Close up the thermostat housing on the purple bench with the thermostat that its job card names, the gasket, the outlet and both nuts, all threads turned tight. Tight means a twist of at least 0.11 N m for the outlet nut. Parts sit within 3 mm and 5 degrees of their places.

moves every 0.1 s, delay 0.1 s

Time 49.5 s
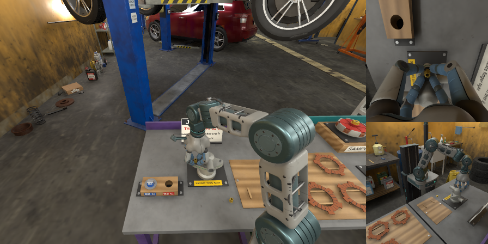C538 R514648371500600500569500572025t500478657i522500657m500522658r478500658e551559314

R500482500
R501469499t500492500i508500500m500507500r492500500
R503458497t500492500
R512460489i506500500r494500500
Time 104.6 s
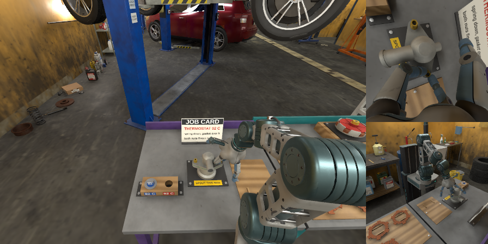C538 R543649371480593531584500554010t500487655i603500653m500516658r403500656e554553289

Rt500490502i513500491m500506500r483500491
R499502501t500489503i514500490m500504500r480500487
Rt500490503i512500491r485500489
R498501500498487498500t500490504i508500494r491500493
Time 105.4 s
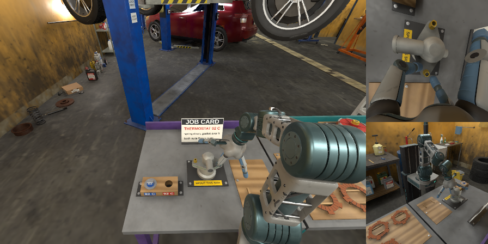C538 R543649372475596515550500587031t500472659i623500639m500522658r378500639e557553297

R500500502499450500500t500505499
R502500502500451505500t500506499
R501501503499451509500t500506499
R501501502498464508500t500503499
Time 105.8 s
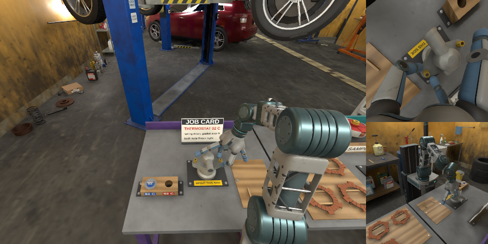C538 R543649372470595493479500598027t500476658i624500638m500522658r376500638e562555312

R501501501499483504500
hold
hold
Rm500499500
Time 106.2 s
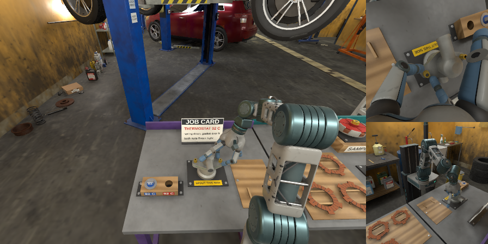C538 R543649372468593484456500590025t500478657i624500638m500522658r376500638e565558320

R500500501500500500500
R500500500500499500500t500505500m500495500
Rm500495500
Rt500505500m500495500
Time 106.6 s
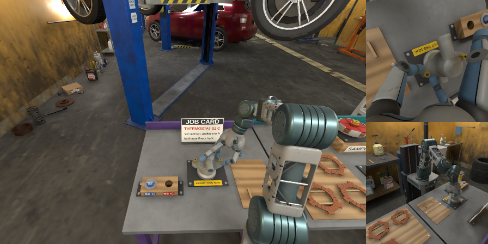C538 R543649372468593484455499589021t500481658i624500638m500521658r376500638e565558320

Rt500505500m500494499
R500501499499500500500t500505500m500493499
Rt500503500m500493499
Rt500500499m500493499
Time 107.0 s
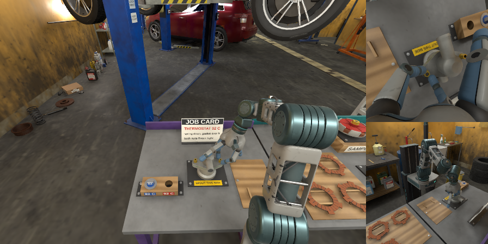C538 R543649372468593484455500589011t500486658i624500638m500516658r376500638e565558321

Rt500506497i499500501m500492496r500500501
Rt500518490i495500504m500477485r502500502
Rt500527483i493500506m500464472r506500505
R499501500500502500500t500528481i493500505m500461468r507500506
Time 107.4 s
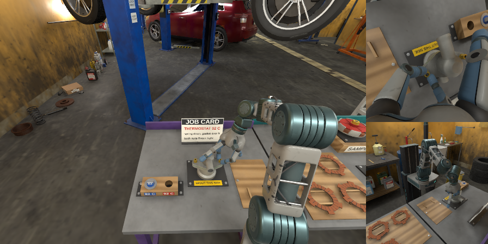C538 R543649372468593484455500589007t500488657i621500640m500514657r377500639e565558321

R499501499501512497500i493500505r507500505
R499502499502522495500i493500505r507500505
R499502499502524495500i493500505r507500505
R499503499501521496500i493500505r507500505
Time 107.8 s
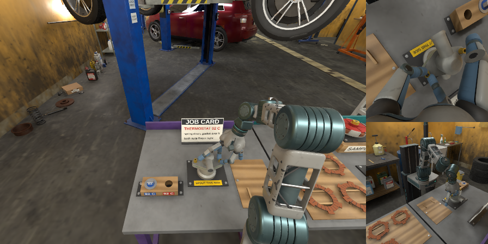C538 R543649372469595492474499597006t500489656i613500647m500514657r386500646e564556316

R499503500500518496500i493500504m500460467r507500505
R500503500499514497500t500525483i493500504m500459467r507500504
R499503501499508498500i493500504r507500504
R499503501499504499500r508500504
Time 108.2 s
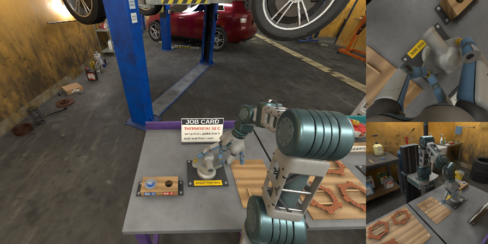C538 R543649372472596499496499600007t500489656i605500652m500515658r394500651e562554310

Ri495500503m500459466r507500504
Ri495500503
Rt500519489i497500501m500467477r502500501
Rt500507497i501500499m500488494r499500499
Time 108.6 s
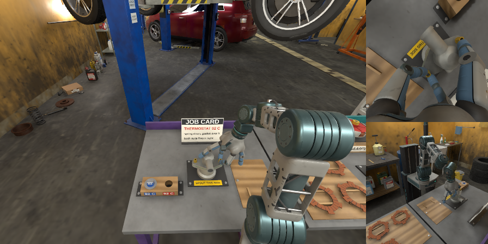C538 R543649372473596500498500600007t500489656i599500655m500515658r402500655e561554310

Rt500499500i502500499m500501500r497500498
Rt500497500i502500499m500503500
Rt500495500m500505500
Rt500492501i511500493m500506500r489500494
Rt500492501i514500491m500507500r483500490
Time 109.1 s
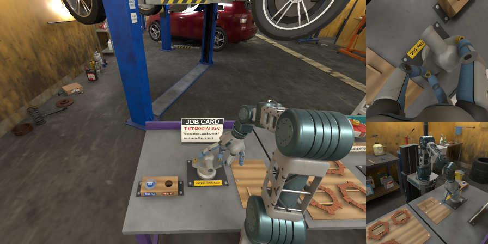C538 R543649372473596499498500600012t500485656i601500654m500517657r399500654e561554310

Rt500495501i513500491m500508501r483500489
R499498500i509500494m500504501r487500490
R500487500501498500500i506500496m500500501r492500493
R498475500503494498500i505500497m500498500
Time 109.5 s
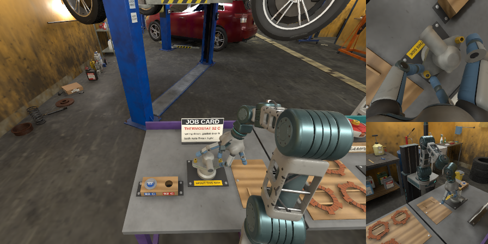C538 R543650372473596499498500600026t500478657i615500645m500524657r381500643e561554309

R489464499508486495500i505500496
R477461498512477491500i505500496
R464468498514470486500r499500499
R455478498514467483500
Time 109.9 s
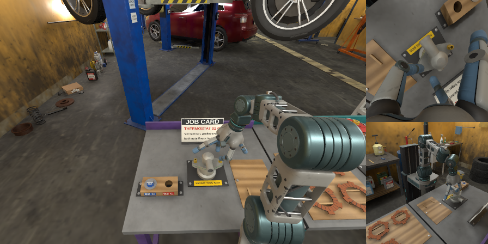C538 R539636372479598505478490597025t500478657i622500640m500522658r377500639e558553300

R449489498513466480500i501500499
R450499497513467478500
R461517497511471477500
R476532497509476478500
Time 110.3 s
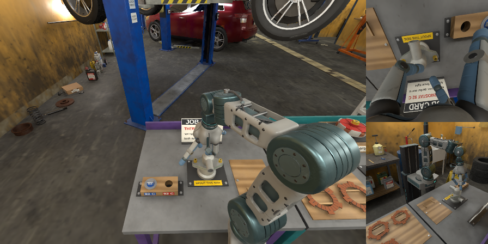C538 R519631371500598520432485572025t500478657i624500638m500522658r376500638e551553295

R490537499507482483500
R497534500505488488500
R500526500
R500518500
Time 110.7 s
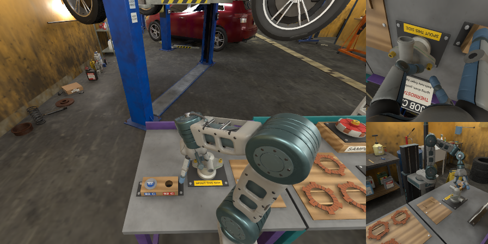C538 R513644371517593532413499549025t500478657i624500638m500522658r376500638e542553300

R501510499500500500500
hold
hold
hold
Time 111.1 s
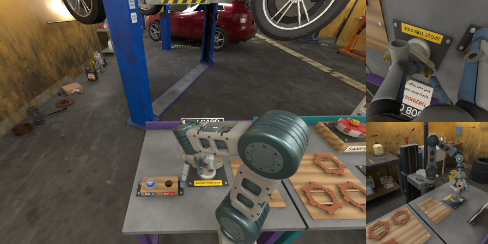C538 R513649371518593533412500548025t500478657i624500638m500522658r376500638e540553302

Rt500504500m500495500
hold
Rt500504500m500495500
R500501501t500504500m500495500
Rt500504500m500495500
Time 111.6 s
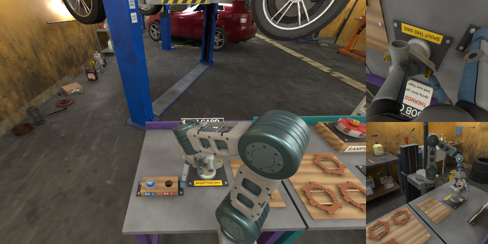C538 R513649371518593533412500548016t500482657i624500638m500518658r376500638e540553302

Rt500504501m500494500
Rt500501500m500498499
Rt500505497i499500501m500490494r501500501
Rt500510494i496500504m500482489r504500504
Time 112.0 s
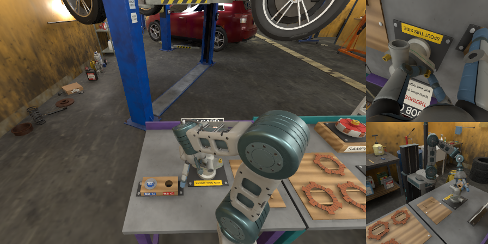C538 R513649371518593533412500548011t500485658i624500638m500515659r376500638e540553302

Rt500514492i493500506m500477486r507500506
Ri493500506r507500506
Rt500509495i493500505m500484491r507500506
Rt500505498i493500505m500490495r507500505
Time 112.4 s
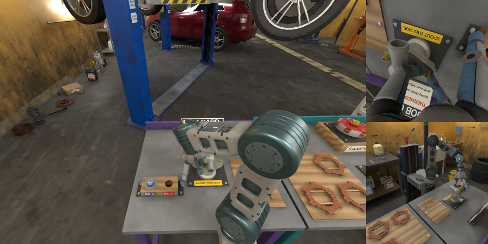C538 R513649371518593533412500548008t500486656i618500644m500514657r383500644e540553302

Ri493500505r506500505
R500500500499504500500i493500505r505500504
R500500501497523502500t500507497i493500505m500487494r505500504
R499500502494544505500t500505497i493500504m500489494r502500501e476503523
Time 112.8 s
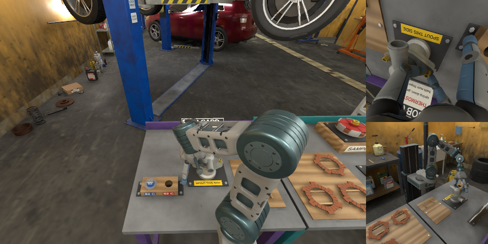C538 R513649371519593531415500553009t500486657i609500650m500514658r390500649e539553302

R499500503494555507500t500506497m500488494
R501501504496557507500t500508496m500486493
R500501503499557501500t500509495i496500502m500485492
R500501502499557494500t500511494i496500502m500483490
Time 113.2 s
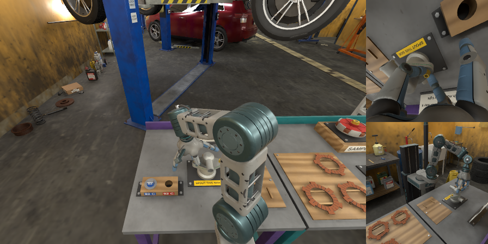C538 R513649371525597506478500598008t500486657i603500653m500513657r391500651e530554312

R500501503498557489500t500512493i496500502m500481489
R500501503496557488500t500510495m500485492
R501501503496556492500t500503499i501500500m500495498
R502501502498552497500t500499500i502500499m500501500
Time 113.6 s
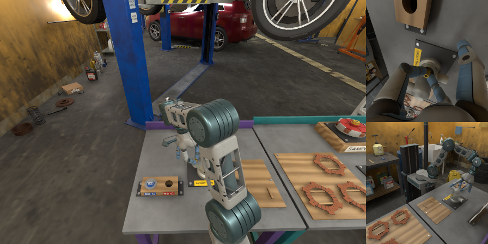C538 R513649372532592477558501581008t500486657i599500655m500513657r391500651e517560326

R502501500500534499500t500497500i502500499m500504500
R501501500500511500500t500495499m500506500
R499500499500483501500t500494500i511500493m500508501r493500495
R499500498501460501500t500496500i515500491m500509501r489500492
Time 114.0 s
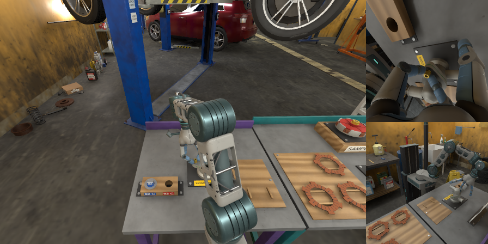C538 R514649372522591465584500554015t500481656i602500654m500516656r391500650e517562332

R499500497503448504500t500498501i514500490m500508502
R499500497505444508500i513500490m500507502r491500492
R501500497503442511500m500506502
R501500497501442511500i506500495m500503501r495500496
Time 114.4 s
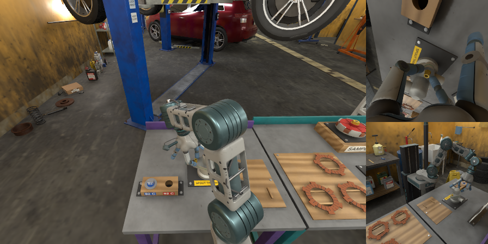C538 R513649371532595492524500597026t500478657i619500643m500523657r380500641e520558323

R500499498500443505500m500498500
R500499497502444497500t500502500i502500498
R500500497504444493500t500505500m500494500
R502501498506444493500i501500499m500494500
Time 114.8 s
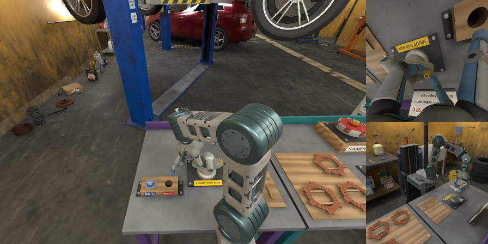C538 R513649371525595517443500582024t500479657i623500639m500523658r376500639e532554310

R503501499505460495500t500505500m500494499
R501501499503483498500t500504500m500494499
Rt500504501m500494500
Rt500502500
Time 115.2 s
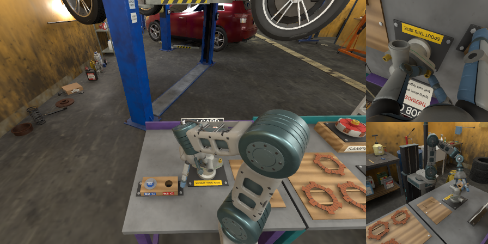C538 R513649371518593533412500548013t500485657i624500638m500517657r376500639e540553303

R499501501497517502500t500503498m500495497
R499501503494540505500t500508494i497500503m500486491r503500502
R499501504494554507500t500513492i494500506m500478486r506500506
R500500503495558508500t500514492i493500506r507500506
